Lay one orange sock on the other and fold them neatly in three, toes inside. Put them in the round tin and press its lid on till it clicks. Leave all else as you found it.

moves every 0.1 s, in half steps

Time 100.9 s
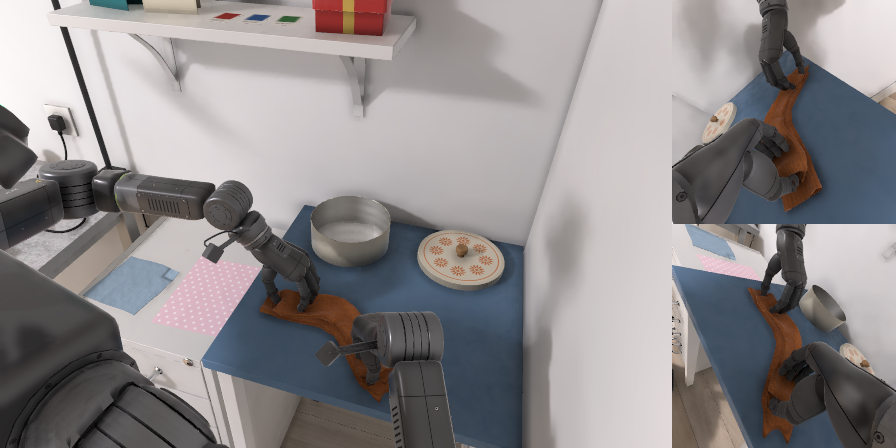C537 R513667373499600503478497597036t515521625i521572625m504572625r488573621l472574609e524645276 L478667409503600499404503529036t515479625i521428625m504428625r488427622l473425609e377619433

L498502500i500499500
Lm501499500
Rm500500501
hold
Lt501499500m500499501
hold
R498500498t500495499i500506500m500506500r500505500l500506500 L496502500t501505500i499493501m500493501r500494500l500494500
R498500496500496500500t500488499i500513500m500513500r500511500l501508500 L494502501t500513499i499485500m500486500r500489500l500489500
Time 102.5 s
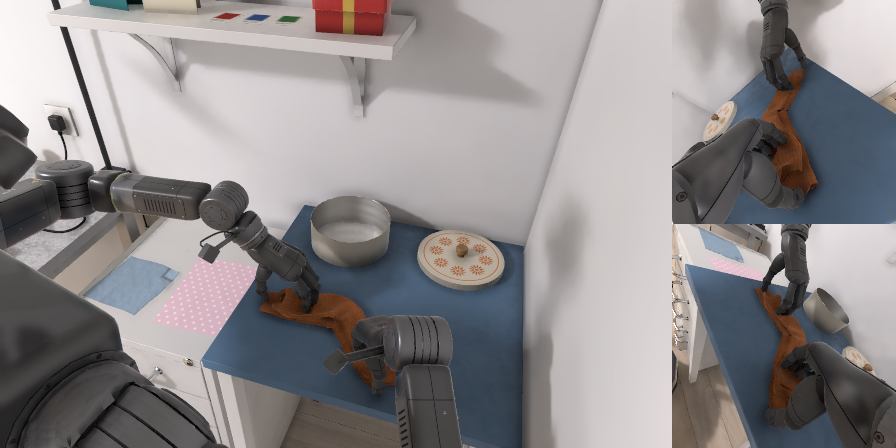C537 R514667371499600503472497596065t515509624i521586625m504590625r488585621l473588609e524644274 L476667410503600499404503528070t515497624i521413625m504410625r488415622l473413609e375619433

R499502494500498500500i500498500m500496500 Lt500498500i500504500m500503500
R499500494500496500500i500498500m500496500 L490502501t500498500i500503500m500504500
Ri500498500m500496500 Lt500498500
Rm500496501 Lt501497501m500503501
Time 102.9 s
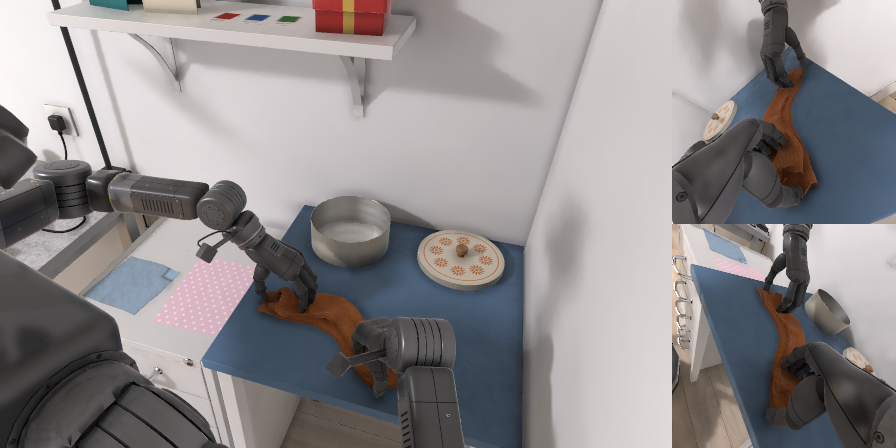C537 R514667370499600503470496595061t515510624i521584625m504586625r488585621l473588609e524643273 L475667410503600499404503528064t515494624i521415625m504413625r488415622l473413609e374619433

Lm501503501
Rt500499500 Lt501497501
Rm500498500
Lt501497500m500502500
Rt500499501i500501500 Lt501497500i499501500
Lt501497500
Li499500500
R500494498m500498500l500499500 L496492500t500497500
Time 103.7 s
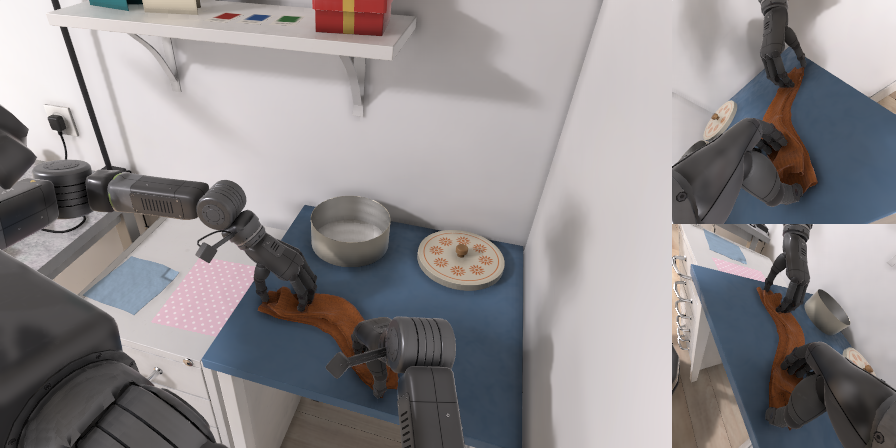C537 R514667370499600503470497595061t515509625i521584625m504584626r488585621l473588609e524643273 L475667410503600499404503528061t515492624i520416625m504416626r488415622l473413609e374619433

R500480498t501500500 L496472500m500501499
R502466498500498500500 L486452503t500499500i501499500
R507462491502494502500t500501499m500500499 L463444510502498500500t500501500m500499500
R515470487504490502500m500501500 L437452516t500502500
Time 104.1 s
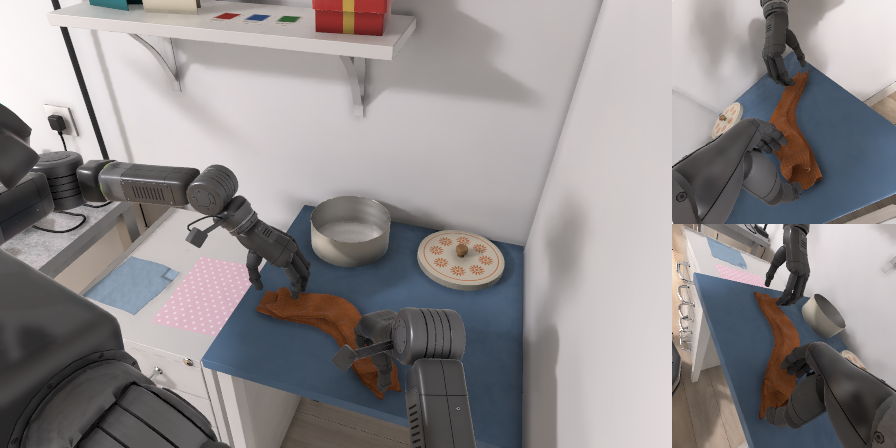C537 R516661369498600504467496594060t515509625i521585625m504583625r488585621l473587609e526641273 L470658411503600500404503527059t515490624i521415625m504416625r488415622l473413609e371615435

R520478482506488501500 L418458522500498502500
R519486484506490501500m500501500 L408464523
R511494491504494502500 L404466525500498502500e407474497
L406466525500498502500
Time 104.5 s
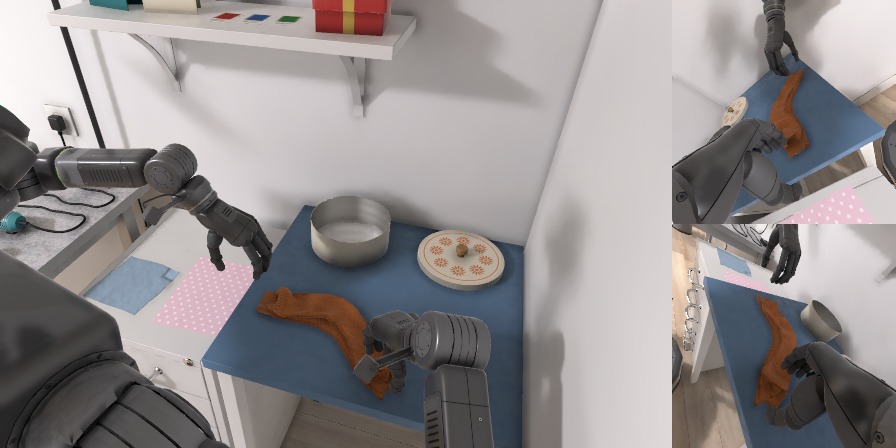C537 R519659367496600507462492592060t515509624i521585625m504584625r488585621l473587609e526638270 L451651417502600500404502526061t515491624i521415625m504416625r488415622l473413609e353611435

L408468525
L418472522500500504500
L433476516
L455482510
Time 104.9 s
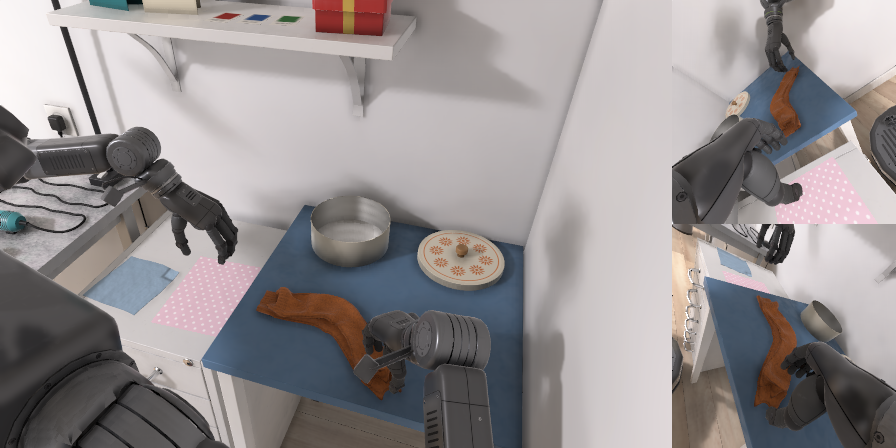C537 R519659367497600507462492592060t515509624i521585625m504584625r488585621l473587609e526639270 L436646421500600501403500526061t515491624i521415625m504416625r488415622l473413609e337607432

hold
hold
L500500500
hold
hold
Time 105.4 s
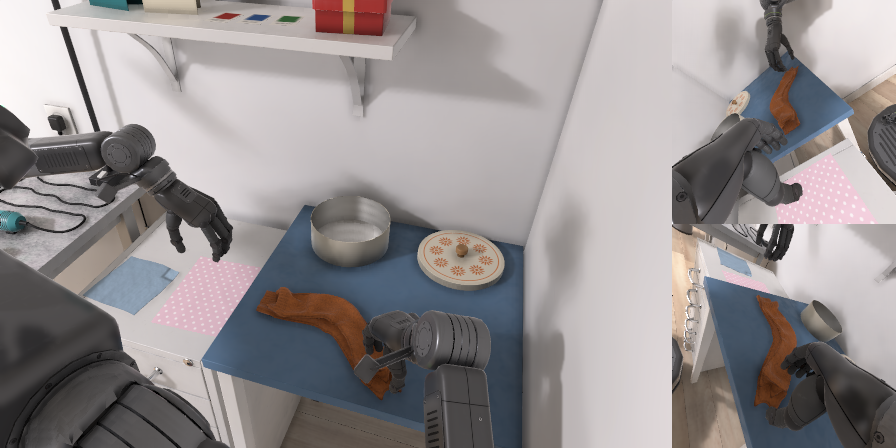C537 R519659367497600507462492592060t515509624i521585625m504584625r488585621l473587609e526639270 L435645421500600500403500526061t515491624i521415625m504416625r488415622l473413609e335607431

R496506502500498498500t500503500i500498500m500498500r500498500l500498500
R494516505500496498500t500505500i500495500m500495500r500495500l500495500
R496514504500496500500t500505500
Rt500505500i500495500m500495500r500495500l500495500
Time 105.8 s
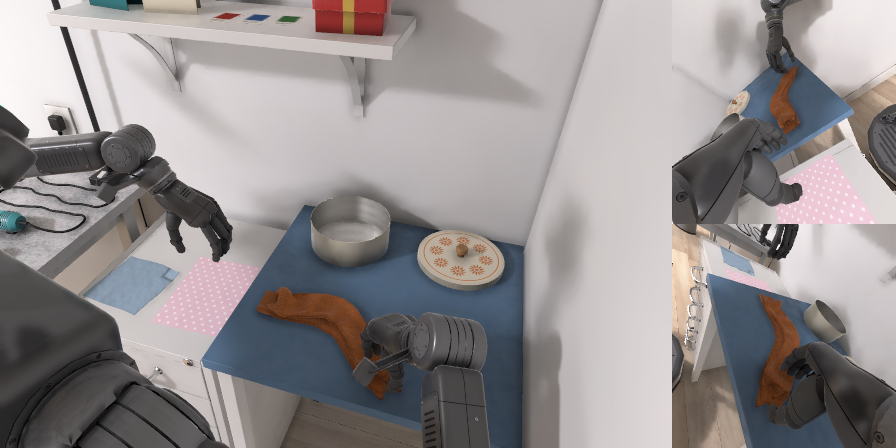C537 R519662367497600507460492591052t515513624i521581625m504580625r488581621l473582609e525640270 L435645421500600500403500526061t515491624i521415625m504416625r488415622l473413609e335607431

R498498500t500502500i500499500m500499500r500496500
Rt500506500i500497500m500499500
Rt500499500i500499500
Rt500505500i500496500m500498500
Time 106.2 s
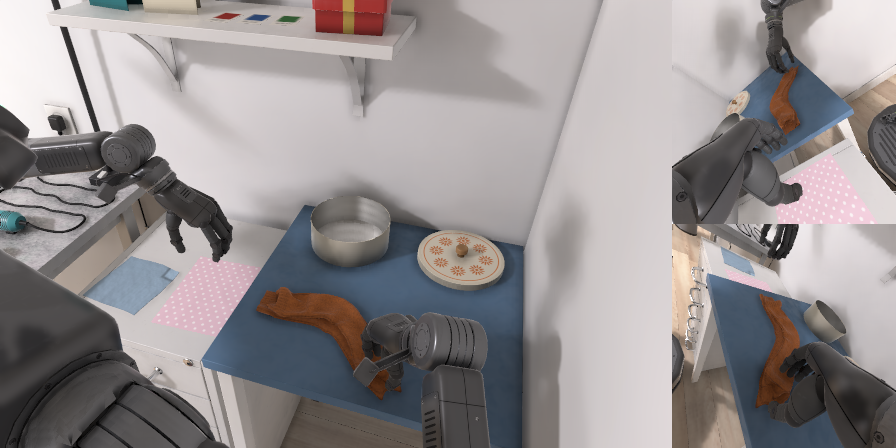C537 R518662368497600507460492591044t515518624i521577625m504577625r488577621l473580609e525640271 L435645421500600500403500526061t515491624i521415625m504416625r488415622l473413609e335607431

Rt500499500i500499500
Rm500499500
R500498498
hold
hold
R500498500
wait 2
R498508498t500498500i500502500m500502500r500502500l500502500
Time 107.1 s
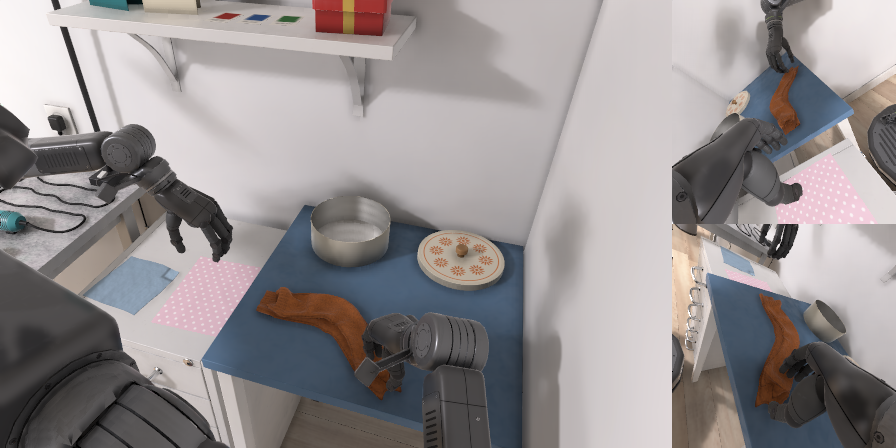C537 R519662368497600507460492591045t515517624i521577625m504577625r488577621l473580609e525640271 L435645421500600500403500526061t515491624i521415625m504416625r488415622l473413609e335607431

R498528498
R498534500
R498522500
hold
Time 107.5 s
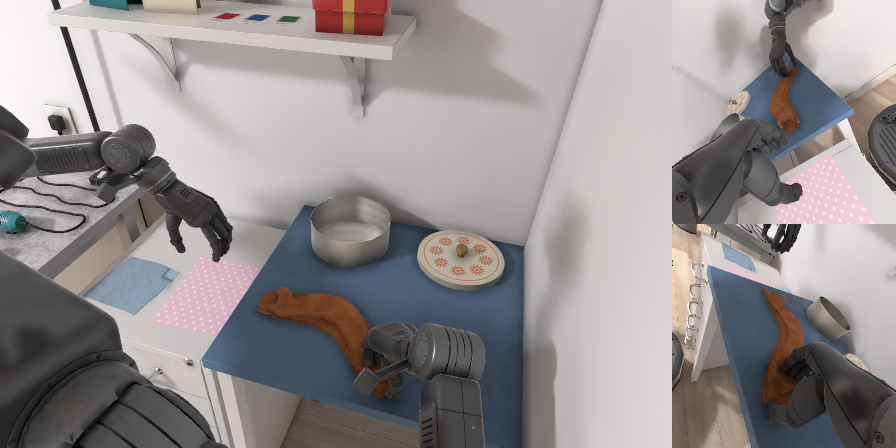C537 R519667368497600507460492591049t515515624i521578625m504579625r488579621l473581609e524642270 L435645421500600500403500526061t515491624i521415625m504416625r488415622l473413609e335607431

R498504498
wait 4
R498502500t500505500i500495500m500495500r500495500l500496500
R498502502502500500500
R496502504i500495500l500496500
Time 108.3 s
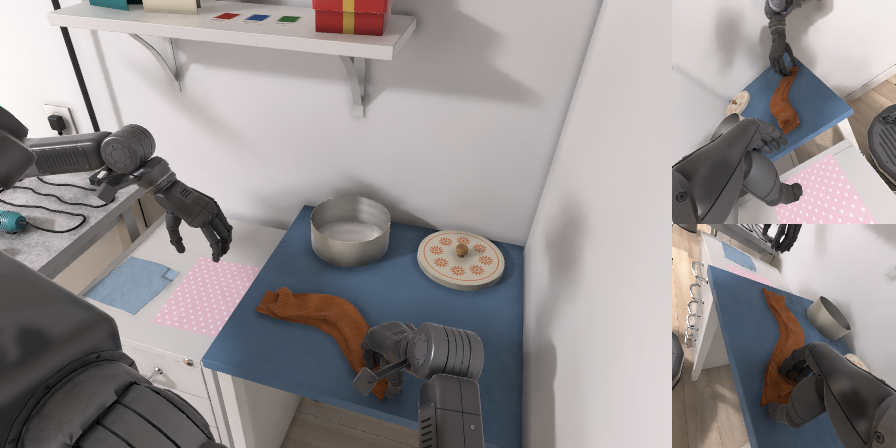C537 R519667368497600507460492591043t515517624i521574625m504574625r488575621l473578609e524642270 L435645421500600500403500526061t515491624i521415625m504416625r488415622l473413609e335607431

R496502504504500502500t500505500i500495500m500495500r500496500l500496500
R496500504i500495500m500495500r500496500l500495500
R496502504504500502500i500495500r500496500
R497502506504500502500t500505500i500495500m500495500r500496500l500495500
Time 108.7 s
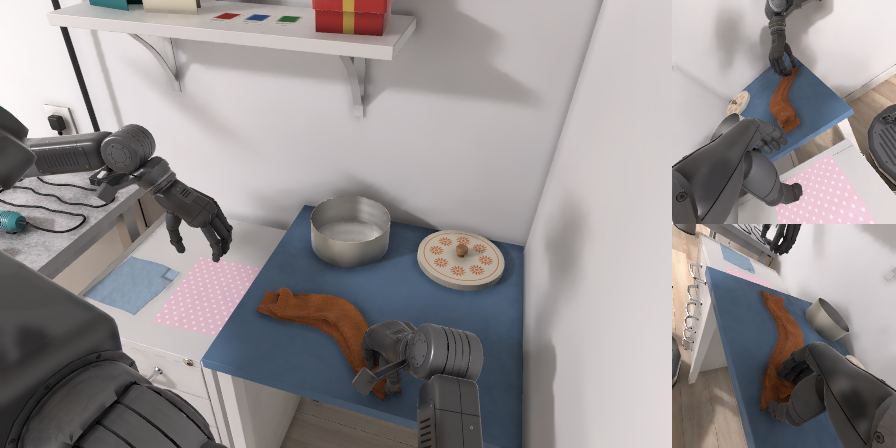C537 R518667369497600509460490591036t515519624i521569625m504569625r488570621l473573609e524642270 L435645421500600500403500526061t515491624i521415625m504416625r488415622l473413609e335607431

R496500504506500503500i500495500m500495500r500496500l500495500
R496502504506500503500t500505500i500494500r500496500l500495500
R496502504506500503500t500505500i500494500m500495500r500496500l500495500
R496502504506500503500t500506500i500494500m500495500r500496500l500495500
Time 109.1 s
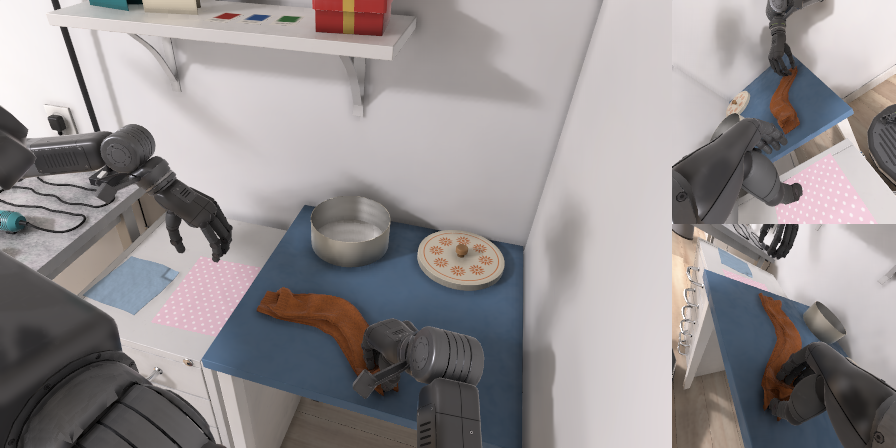C537 R518667370495599513460486590026t514522625i521562626m504564625r488566621l472567609e523643270 L435645421500600500403500526061t515491624i521415625m504416625r488415622l473413609e335607431

R496502504506500503500i500494500m500495500r500496500l500495500
R496502504t501506500i500494500m500495500r500496500l500495500
R496502504504500502500t501506500i500494500m500495500r500496500l500495500
R497502506504500502500t501506500i500493500m500495500r500496500l500495500
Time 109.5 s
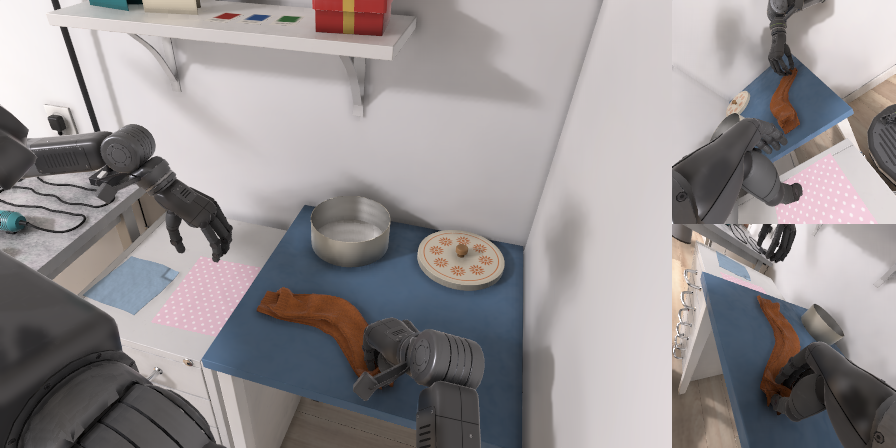C537 R517667371494599516460483590014t515528625i521556626m504558625r488561621l472560609e522644270 L435645421500600500403500526061t515491624i521415625m504416625r488415622l473413609e335607431

R496500504504500502500t500506500i500493499m500495500r500496500l500495500
R496500504504500502500t500506500i500492499m500495500r500496500l500495500
R496500504t500506500m500495500r500496500l500495500
R496500504t500507500m500495500r500496500l500494500
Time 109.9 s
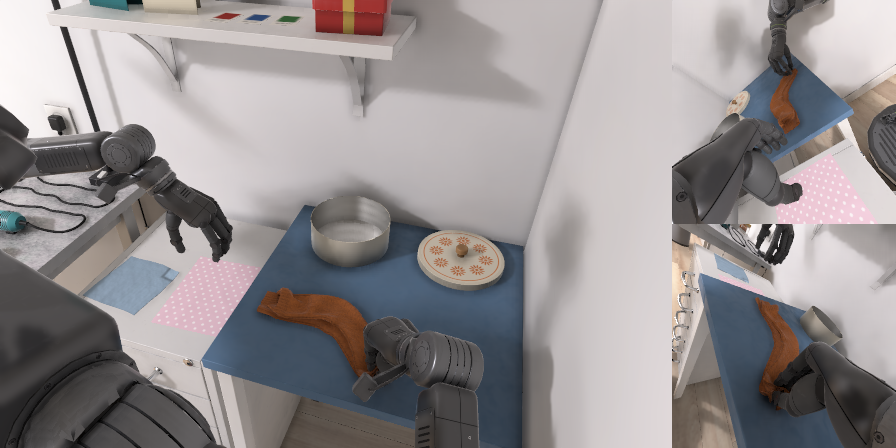C537 R517667372493598518460481590004t515532625i521549625m504552626r488556621l472554609e521645270 L435645421500600500403500526061t515491624i521415625m504416625r488415622l473413609e335607431

Rt500508499i500497499m500494499r500496500l500494500
Rt500505498i500498499m500499499r500495500
Rt501511497i499495498m500497498r500493500
R500502500t501517495i499492497m500496498
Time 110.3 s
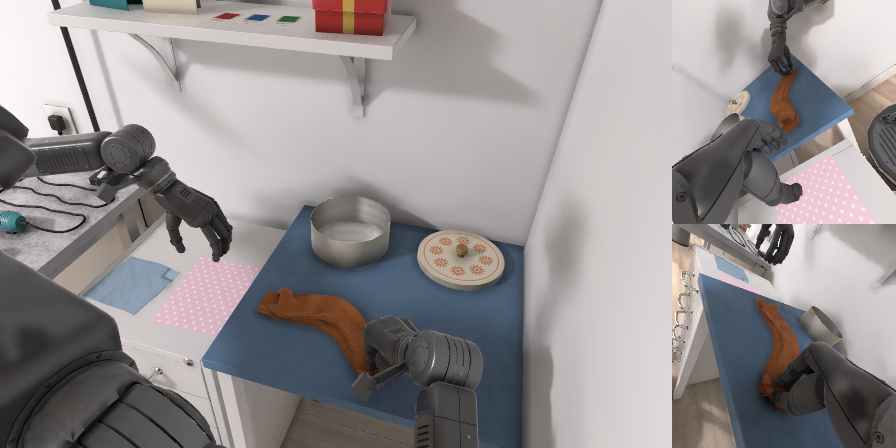C537 R517667372493598518460481590002t515533625i521548625m504551625r488549622l472549609e521646270 L435645421500600500403500526061t515491624i521415625m504416625r488415622l473413609e335607431

Rt502521494i499491497m500494498
hold
hold
hold
hold
